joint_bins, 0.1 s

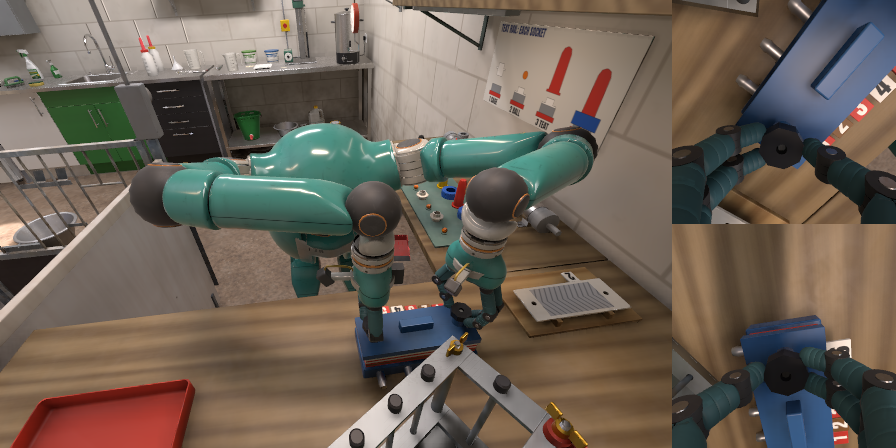R joints 141 39 -88 87 -65 87 82, 488 35 101, 1 1 -100, -99 11 -1, 26, tips 0 -23 145, 12 20 146, -12 22 146. L joints 128 75 -77 106 -70 96 -84, 486 196 102, -1 0 -100, -82 -57 0, 26, tips 0 22 145, 12 -22 146, -12 -21 147. Torso joints 354. Base. Camera 797 -46 552, -80 8 -60, 13 99 -5

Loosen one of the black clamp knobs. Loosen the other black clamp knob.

125 127 133 128 124 131 86 22 128 128 129 128 128 128 128 129 129 130 128 125 129 127 126 173 22 128 128 128 128 128 128 128 128 128 128 128 128 128
